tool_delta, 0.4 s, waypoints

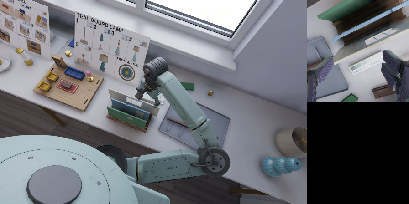R 67 740 369, -1 100 2, -70 -2 71, 90. Base. Camera 911, 11 90 43, 99 -12 0

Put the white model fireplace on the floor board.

R455351497501500496500
